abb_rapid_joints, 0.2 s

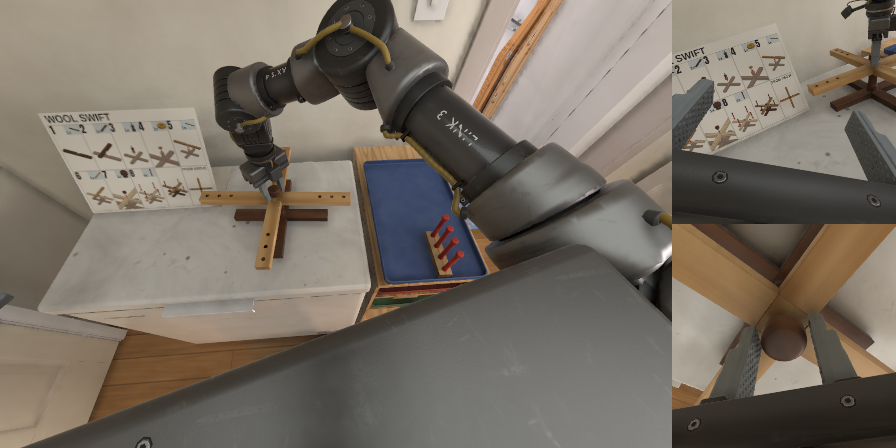R joints 103 -10 -126 64 -60 27 -42, 589 4 981, 0 0 -100, 50 -86 1, 41. L joints -25 48 56 116 -58 29 -144, 410 480 1144, 77 -63 -8, -61 -68 -41, 110. Torso joints 802. Base. Head -19 57. Camera 117 -22 1484, 52 -18 -84, -32 -95 0
T_ROB_R: MoveAbsJ [102.6,-10.3,-125.8,64.5,-59.8,26.7,-42.0], vmax, fine, tool0;
T_ROB_R: g_MoveTo 40.7;
T_ROB_L: MoveAbsJ [-24.9,48.3,56.2,115.8,-57.6,28.9,-144.4], vmax, fine, tool0;
T_ROB_L: g_MoveTo 110.0;
Set_torso [801.8];
Set_base [0.0,0.0,0.0];
Set_head [-18.8,56.9];

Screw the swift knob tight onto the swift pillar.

T_ROB_R: MoveAbsJ [103.0,-10.4,-126.6,64.9,-58.7,27.0,-71.2], vmax, fine, tool0;
